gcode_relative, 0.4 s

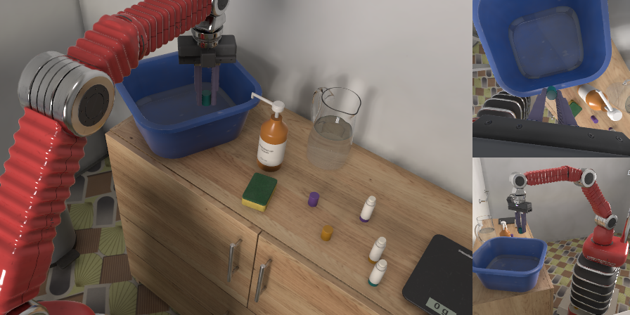R 550 -388 207, 0 -1 -100, 0 -100 1, 24. Camera -373 -304 931, 70 -13 -71, -12 -99 6

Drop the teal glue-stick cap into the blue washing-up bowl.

G91 G1 X67.2 Y48.3 Z-33.6 A0.0 B0.0 C0.0 S1.2
